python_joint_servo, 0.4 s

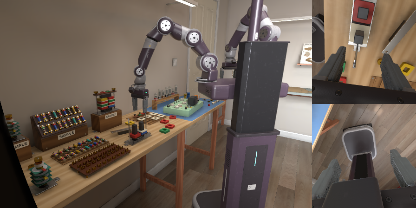R joints -17 4 20 122 0 34 17, 334 -102 303, 0 0 -100, 0 -100 0, 94. L joints 86 36 20 100 0 23 -132, 84 574 173, 0 1 -100, 71 70 1, 65. Torso joints 820. Base. Camera -1019 647 498, 96 -15 -26, -15 -99 0
right.servo_j([-0.304, 0.076, 0.343, 2.133, -0.001, 0.591, 0.305])
right.gripper.move(0.094)
left.servo_j([1.508, 0.626, 0.354, 1.752, 0.001, 0.401, -2.297])
left.gripper.move(0.065)
torso.move(0.820)
base.move(0.000, 0.000, 0.000)

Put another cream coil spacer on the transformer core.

right.servo_j([-0.303, 0.052, 0.382, 2.109, 0.000, 0.599, 0.303])
left.servo_j([1.275, 0.698, 0.280, 1.744, 0.006, 0.418, -2.069])
